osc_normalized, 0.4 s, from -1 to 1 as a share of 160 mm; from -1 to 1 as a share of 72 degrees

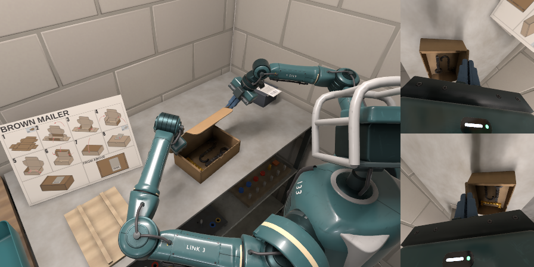R 576 -164 171, 37 34 -87, -91 -4 -40, 3. L 551 156 172, 41 -28 -87, 91 10 40, 2. Base. Camera -18 516 825, 56 -49 -67, -66 -75 0

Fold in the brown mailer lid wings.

[-0.014, -0.001, -0.005, 0.014, 0.006, -0.038, 1.00, -0.013, -0.004, -0.006, -0.020, 0.001, 0.043, 1.00, 0.000, 0.000, 0.000]
